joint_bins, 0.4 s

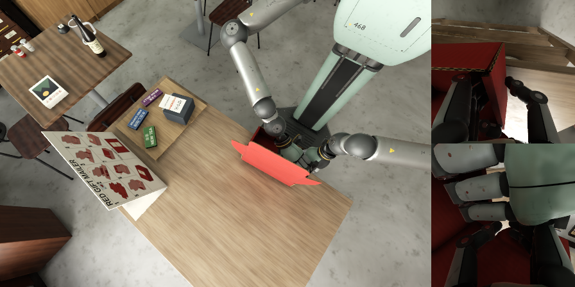R joints 69 31 -97 95 -23 0 53, 548 92 97, 18 78 -60, -9 62 78, 11, tips 0 -11 141, 23 18 147, 0 18 146, -23 18 146. L joints 66 35 -87 107 -70 -31 64, 491 87 32, 23 -15 -96, 1 99 -15, 6, tips 0 11 144, 23 -16 145, 0 -13 146, -23 -10 146. Torso joints 770. Base. Camera 865 -19 894, -24 -28 -93, -64 77 -6

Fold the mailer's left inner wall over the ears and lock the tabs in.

128 128 128 128 128 128 128 84 128 121 129 128 128 128 128 128 128 128 128 128 128 128 128 128 128 128 128 0 128 128 128 128 128 128 128 128 128 128 128 128 128 128 128 128
